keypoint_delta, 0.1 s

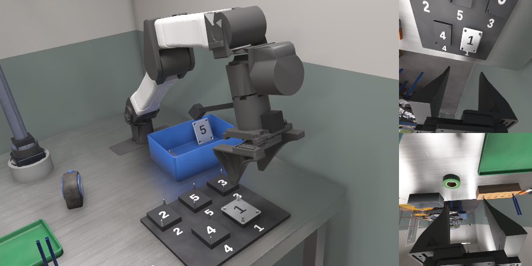R -511 354 361, 44 77 -47, 68 6 73, 75. L 56 353 537, 14 97 -20, 79 2 62, 65. Camera 476, -4 45 89, 100 8 0

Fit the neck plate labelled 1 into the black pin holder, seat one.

R500500500 L498515504479502497509504521
